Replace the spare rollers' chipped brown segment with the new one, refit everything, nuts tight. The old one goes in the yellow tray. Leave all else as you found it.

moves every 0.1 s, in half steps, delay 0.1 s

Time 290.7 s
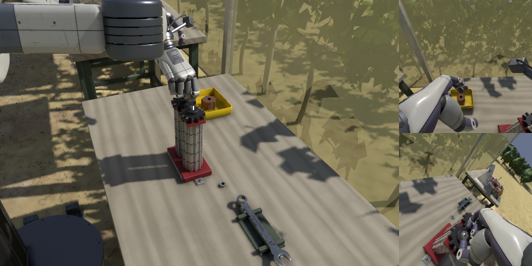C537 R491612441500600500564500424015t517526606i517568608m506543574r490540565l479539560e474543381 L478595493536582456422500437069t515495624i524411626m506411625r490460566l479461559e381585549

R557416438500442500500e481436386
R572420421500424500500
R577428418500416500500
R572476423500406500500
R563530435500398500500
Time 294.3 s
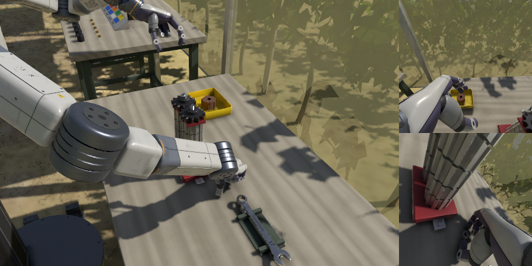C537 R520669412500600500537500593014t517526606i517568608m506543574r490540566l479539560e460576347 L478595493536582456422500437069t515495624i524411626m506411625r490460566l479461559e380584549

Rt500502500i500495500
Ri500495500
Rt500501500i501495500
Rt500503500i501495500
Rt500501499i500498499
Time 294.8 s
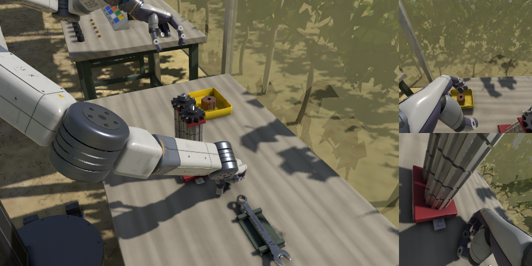C537 R520669412500600500537500593006t518531607i518560608m506543574r490540566l479539560e460576347 L478595493536582456422500437069t515495624i524411626m506411625r490460566l479461559e380584549

Rt500504497i500496497m500500498r500500498l500500498
Rt501507496i501494496m500500497r500500497l501500497
hold
Rt501507497i502491496m500500497r500500497l501501497
Rm500500497r500500497
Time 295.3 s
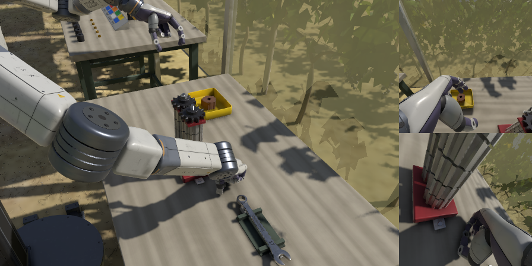C537 R520669412500600500537500593004t518532606i518560608m506543572r490540563l479539557e460576347 L478595493536582456422500437069t515495624i524411626m506411625r490460566l479461559e380584549

Rt500507497m500500497l500500498
Rm500500497r500500497l500500498
hold
R500490500m500500497r500501497l500501498
R500468500
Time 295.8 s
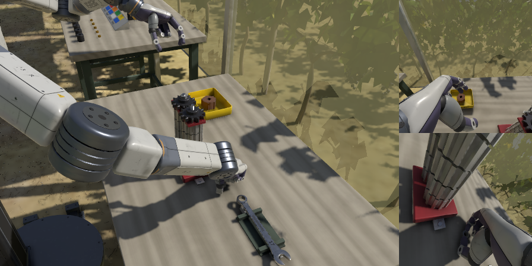C537 R520669412500600500537500593004t518532606i519560608m506543567r491540559l479540554e460576347 L478595493536582456422500437069t515495624i524411626m506411625r490460566l479461559e380584549

R502436500500484500500m501500497l500501498
R500406500500460500500m500501498r499501499e511458485
R502386500500438500500
R502376500500424500500
R500372500500418502500m500501499r500501499l500501499
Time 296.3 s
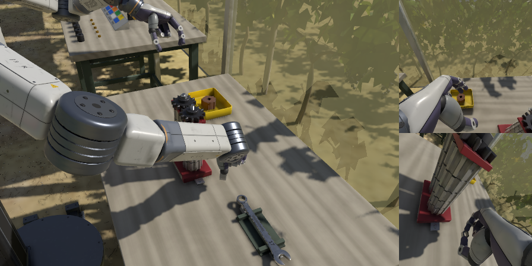C537 R520652412501600500515500599004t518532606i519560608m506544564r490542557l478541552e461568343 L478595493536582456422500437069t515495624i524411626m506411625r490460566l479461559e380584549

R500368502500416502500
R500370502500418502500e536450553
R498370504500416502500e535444563
R487374511500410502500e532444571
R470386524500402500500e527450570
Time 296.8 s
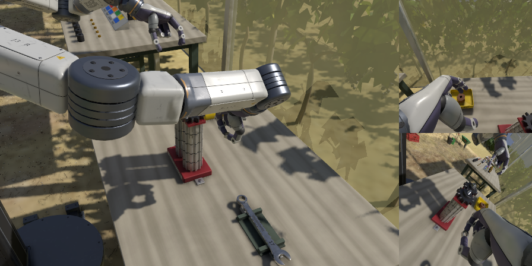C537 R520617412501600501441500581005t518532606i519560608m506545563r490542556l478542551e469555356 L478595493536582456422500437069t515495624i524411626m506411625r490460566l479461559e380584549

R445410540498400500500e521458562
R421440558498400502500e514472555
R409476565498406502500e514488553
R411508565500410502500e508498549
R432534549500430502500e506514545
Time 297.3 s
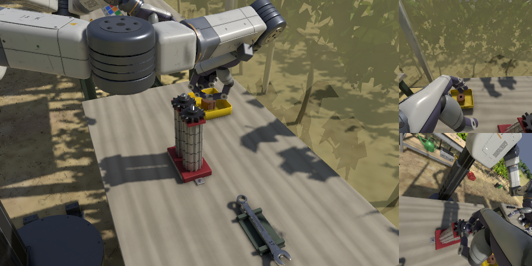C537 R505601422501600501402500519005t518532606i519560608m506545563r490542556l478542551e473548366 L478595493536582456422500437069t515495624i524411626m506411625r490460566l479461559e380584549

R466546525500456502500e502520530
R491540507500482502500
hold
R500506500500500500500
hold
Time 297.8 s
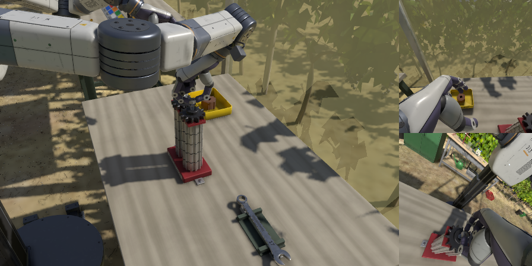C537 R497609428499600500401500484005t518532606i519560608m506545563r490542556l478542551e473552373 L478595493536582456422500437069t515495624i524411626m506411625r490460566l479461559e380584549

hold
R498504502
R496510502
R498514500
R498514500
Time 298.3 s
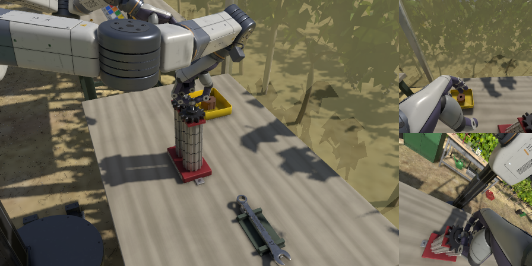C537 R496610429500600500401500485005t518532606i519560608m506545563r490542556l478542551e473552373 L478595493536582456422500437069t515495624i524411626m506411625r490460566l479461559e380584549

R500510500
hold
hold
hold
R504506500500546500500
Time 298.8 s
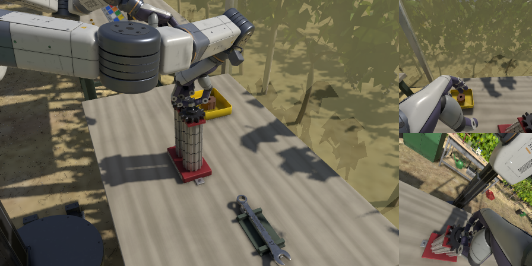C537 R496612429500600500401500485004t518533606i519560608m506545563r490542556l478542551e473553373 L478595493536582456422500437069t515495624i524411626m506411625r490460566l479461559e380584549

R506508498500592500500e489512435
R506508494500620500500e480506402
R504506494500624500500t501505498r500501500e473500391
R502500498500624500500
R502500496502624500500
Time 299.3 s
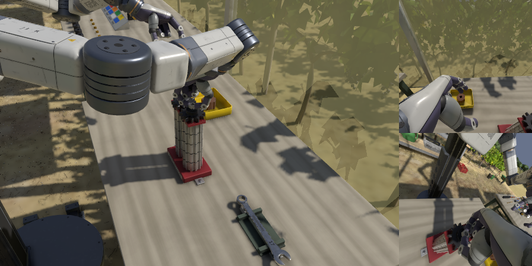C537 R497613428501600500414501552004t518533606i519560608m506545563r490543556l478542551e470554358 L478595492536582456422500437069t515495624i524411626m506411625r490460566l479461559e380584549

R500500496502620500500
R500500496502616500500e455480412
R498500496502604500500
R498500496502590500500
R498500498502582500500
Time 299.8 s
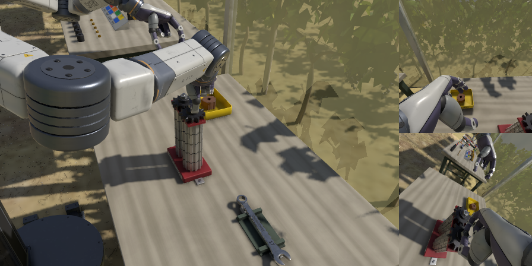C537 R498613428500600499504501600004t518533606i519560608m506545563r490543556l478542551e459550333 L478595493536582456422500437069t515495624i524411626m506411625r490460566l479461559e380584549

R496500498500578500500
R496500498500578500500
R496502498500578500500
R496502498500582498500
R496500500500590498500
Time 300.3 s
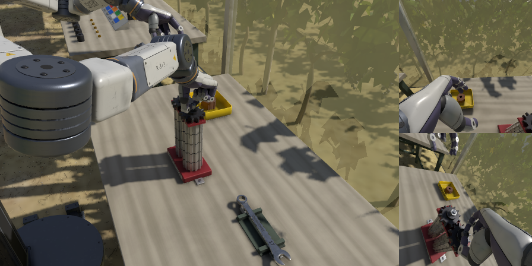C537 R498613427499600500560501580004t518533606i519560608m506545563r490543556l478542551e457549331 L478595493536582456422500437069t515495624i524411626m506411625r490460566l479461559e380584549

R496500500500596498500
R496500500500606500500
R496500500500616500500e545520586
R496500502498624500500
R496500502498626500500
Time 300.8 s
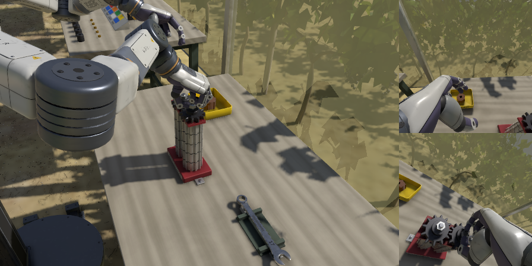C537 R497613427499600501600501509004t518533606i519560608m506545563r490543556l478542551e463554341 L478595492536582456422500437069t515495624i524411626m506411625r490460566l479461559e380584549

R496502504498624500500e537514611
R496502504498614500500t501504498i501493496e532486603
R498500502496576500500t500501499i500498499e522470572
R500498502496536500500t501499500i500501501
R500498500498512500500t501497500i500503500
